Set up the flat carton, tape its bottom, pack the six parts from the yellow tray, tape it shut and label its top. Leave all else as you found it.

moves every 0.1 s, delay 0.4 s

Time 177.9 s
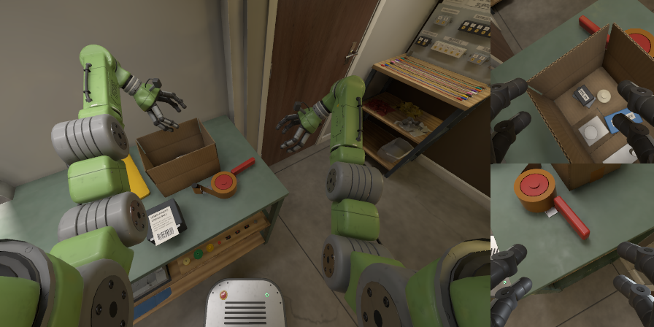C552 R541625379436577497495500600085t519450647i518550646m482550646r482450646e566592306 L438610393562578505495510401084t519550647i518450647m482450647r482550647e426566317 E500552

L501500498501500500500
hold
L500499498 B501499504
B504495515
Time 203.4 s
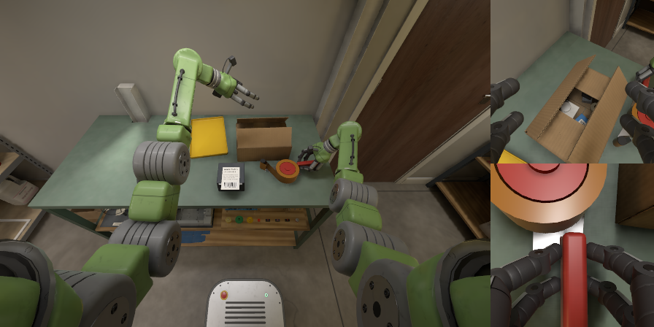C552 R575676385456589509484483597017t519485646i518518646m482515646r482482646e576613307 L503601416566562543554500416099t518558646i518442647m482442647r482558647e457581314 E500552

R512443504513491493500 L509510494500502500500
R519449507519487488500 L509509495
R523454509522484485500 L510510495500502499500
R524455510524483485500 L510510495
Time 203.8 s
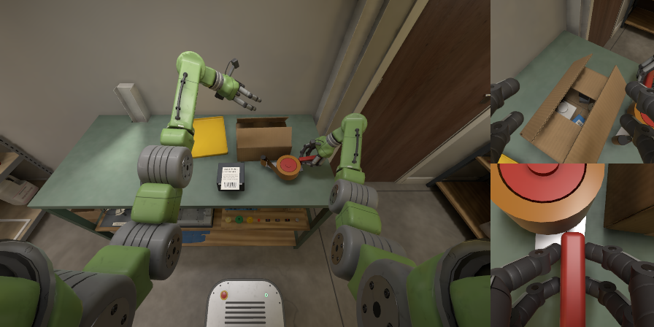C552 R575664385458590510484481597016t518485647i518517646m482514645r482483646e575612306 L506603414567562541553500415099t518558646i518442647m482442647r482558647e458584313 E500552

R524456510525482484500 L509510496500502500500
R524457509525482484500 L509509496501502500500
R525457509525483484500 L509510495501502500500
R525458509525483484500 L509510494500502500500
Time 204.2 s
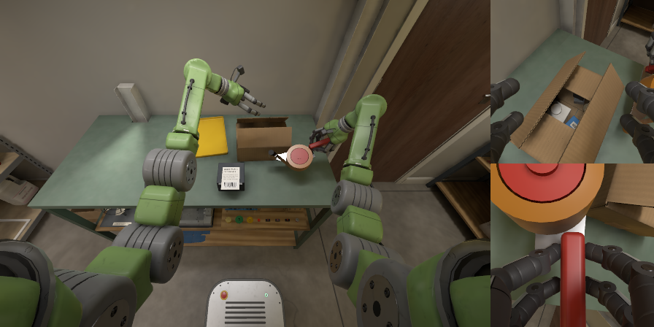C552 R583642389470591527462462585016t518485647i518516646m482514645r482483646e575611304 L511608413568562539550500414099t518558646i518442647m482442647r482558647e460587313 E500552

R525458509526483484500 L509510495
R525458510526483484500 L509510495500501500500
R524458511525483484500 L509510495500502500500
R522457512525484484500 L509509495500502500500
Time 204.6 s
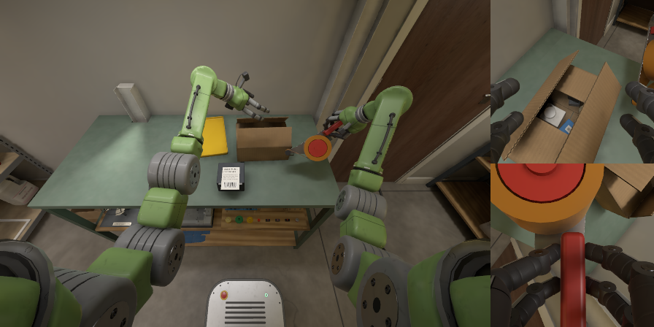C552 R595624395481582554432449553016t518485647i518516646m482514645r482483646e578613301 L515612412569562538548500412099t518558646i518442647m482442647r482558647e462589312 E500552

R516454515525488488500 L509509496500502500500
R509453518523492492500 L508509496500502499500
R503469512514496496500 L504504497
R499488503 L500501497
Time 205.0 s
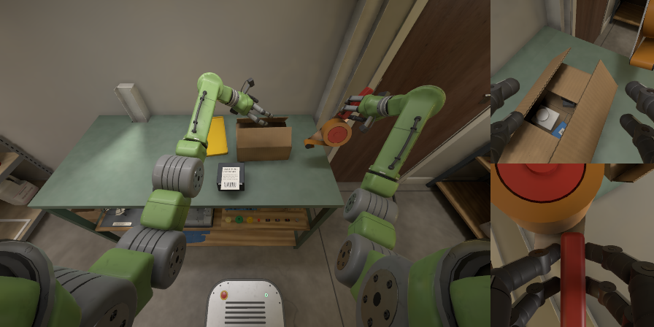C552 R606606401482561577411456514016t519485647i518516646m482514645r482482646e585614299 L519617410570562536546500411099t518558646i518442647m482442647r482558647e464591312 E500552

hold
hold
Rt500526486i500467482m500470484r500533482
L499499498
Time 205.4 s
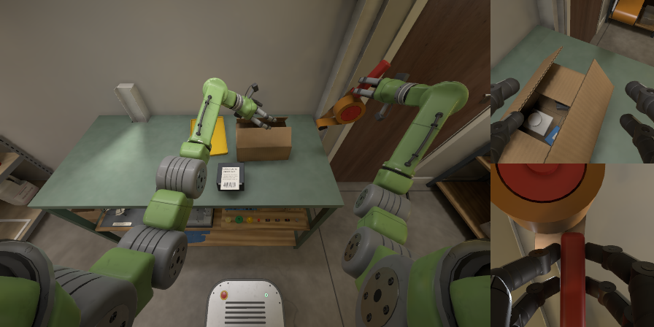C552 R611589408477538590406468490016t519485647i518516646m482514645r482482646e590610300 L523621409571562534544499410099t518558646i518442647m482442647r482558647e465593312 E500552

B503502501
B512508505
B522515509
B527518510
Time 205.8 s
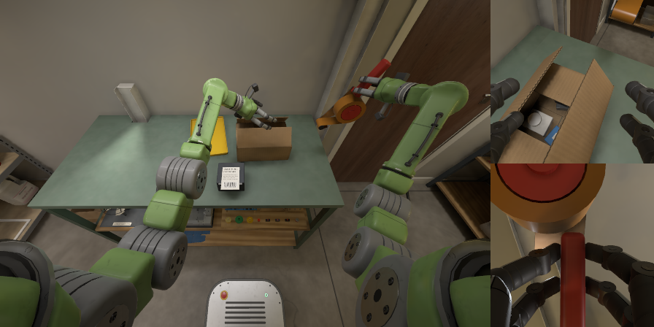C552 R611589408477537590406468490016t519485647i518517646m482514645r482482646e590610300 L523621409571562534544499410099t518558646i518442647m482442647r482558647e465593312 E500552

B525517509
R497498501 L497501500500500500500 B515510506
R503495493501500500500
hold
